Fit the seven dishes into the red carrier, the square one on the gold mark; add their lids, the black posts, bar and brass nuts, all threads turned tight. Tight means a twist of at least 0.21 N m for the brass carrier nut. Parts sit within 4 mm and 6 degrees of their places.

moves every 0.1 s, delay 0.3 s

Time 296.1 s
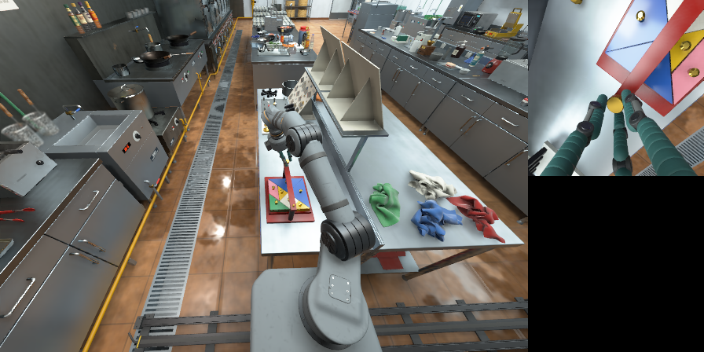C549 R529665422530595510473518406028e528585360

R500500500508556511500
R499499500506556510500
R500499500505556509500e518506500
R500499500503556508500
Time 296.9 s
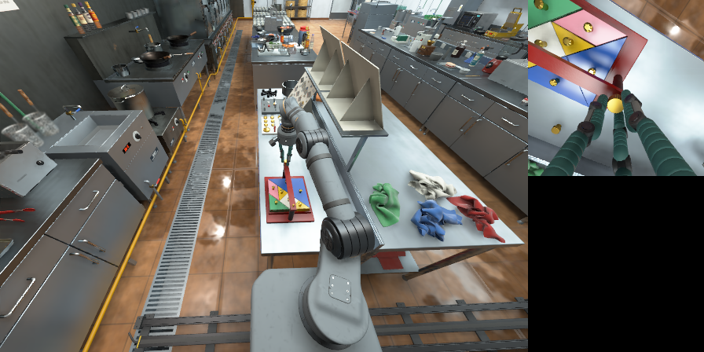C549 R529665423504600500408504539027e538592366

R499499500501556500500
R499499500500556500500
R499499500500555500500e501511500
R499499500500556500500
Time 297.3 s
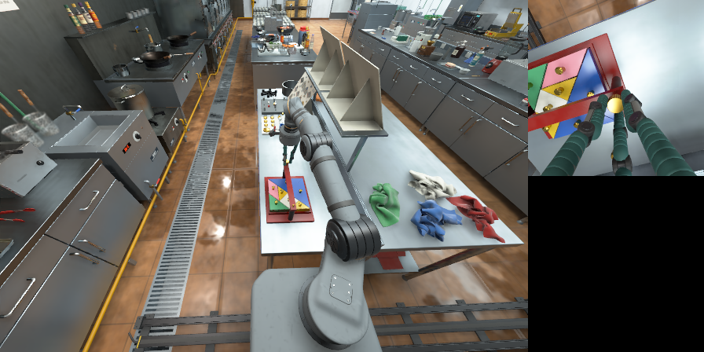C549 R530665423500600501467499594026e542595365

R499499500500556500500
R499499500500555500500
R499499500500554500500
R499499500500546500500e499504502
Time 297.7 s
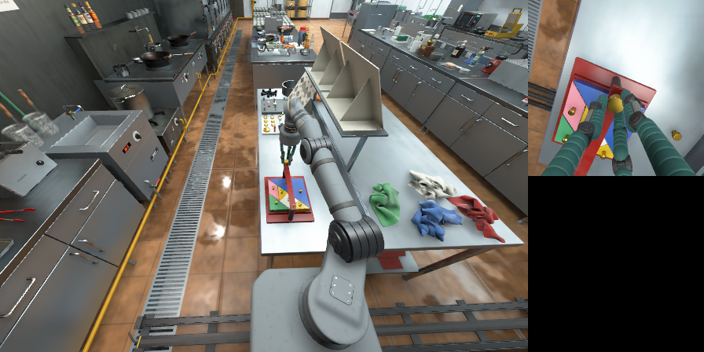C549 R530665423500600501548499588026e542599365

R499499500500534500500
R499499500500518500500
R499499500500506500500
hold
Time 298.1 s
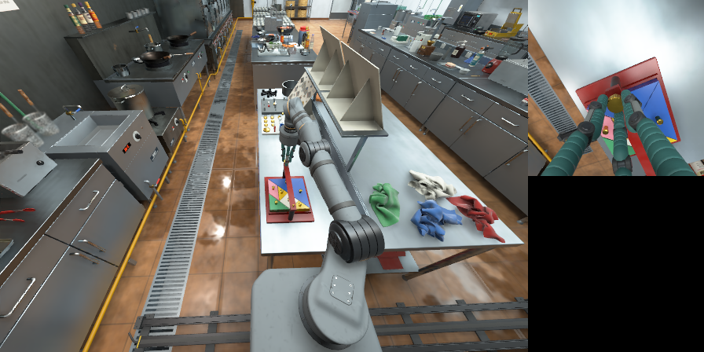C549 R530665423500600501595500530026e542602366

hold
R499499500500491500510
R499500500500480500508
R499500500500464500500
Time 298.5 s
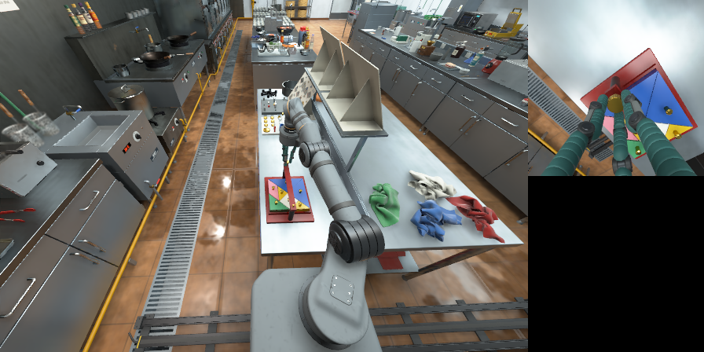C549 R530665423500600501599500513026e542603366

R500501500500451500500
R501502500500445500500
R501502500500445500500
R500501501500444500500
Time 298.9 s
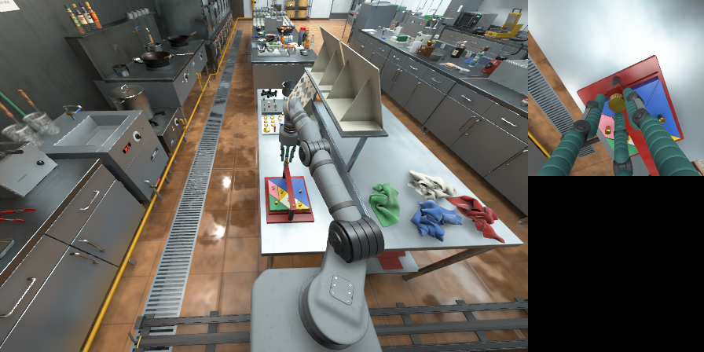C549 R529665423500600501591500541034e542601366

R500501501500444500500e499494499
R500501500500444500500
R501500500500444500500
R501500500500445500500
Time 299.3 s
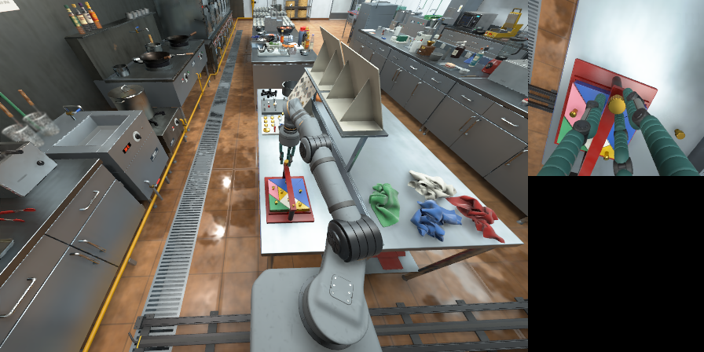C549 R529666423500600500531499595034e541596365

R500500500500444501500e501495499
R499500500500444501500
R501500500500444500500
R500500500500445500500
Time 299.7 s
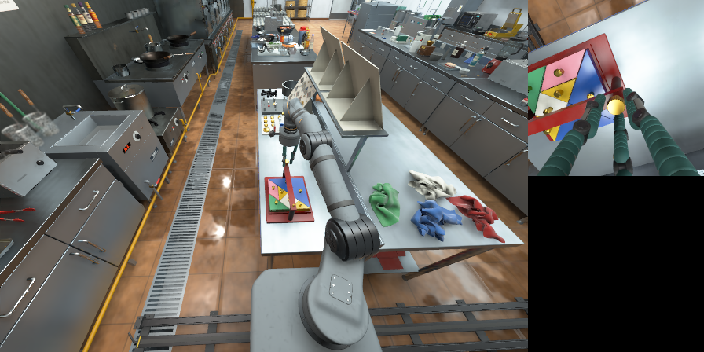C549 R530666423501600501451500587034e541593365

R500500500500445500500e500498499
R500500500500444500500
R500500500500444500500
R500500500500444500500
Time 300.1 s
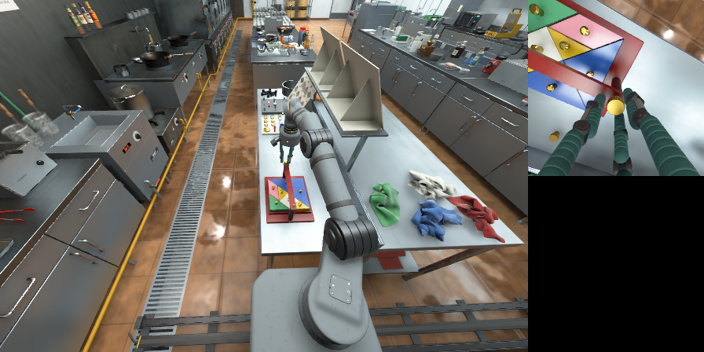C549 R530666423500600501403500522034e541591365

R500500500500444500500
R500499500500445500500
R500500500500444500500e500501500
R500500500500444499500
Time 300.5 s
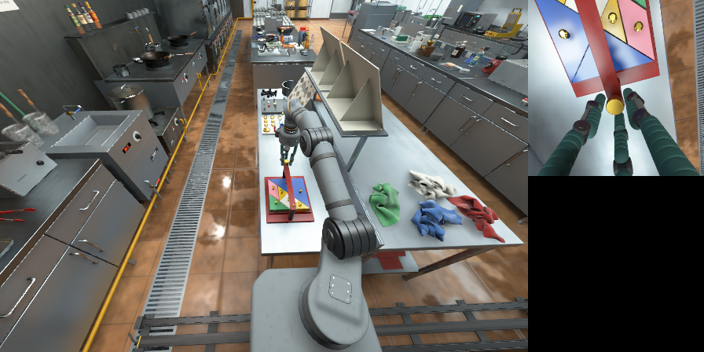C549 R529666423500600501418500443034e541589365

R500500500500444499500
R500500500500444500500
R500500500500446500500
R501500500500455500500
